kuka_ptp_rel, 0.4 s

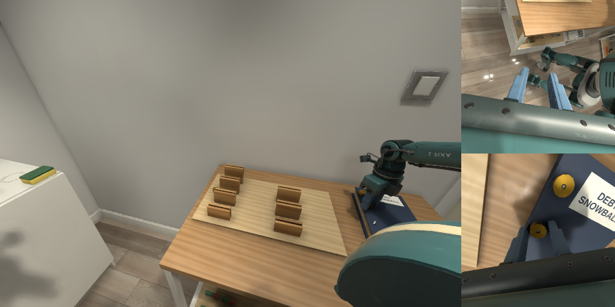R joints 34 106 -63 82 -72 65 -15, 260 -664 837, 0 -1 -100, -17 -99 1, 34. L joints 132 61 -106 100 -39 87 -24, 399 208 1132, -6 -56 -83, -91 -32 27, 32. Torso joints 329. Base. Head -28 30. Camera 109 -43 1282, 76 -41 -50, -48 -88 0

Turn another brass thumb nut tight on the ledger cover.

R: PTP_REL {A1 2.10, A2 -0.08, A3 -1.48, A4 -0.09, A5 -0.21, A6 0.32, A7 -51.45}
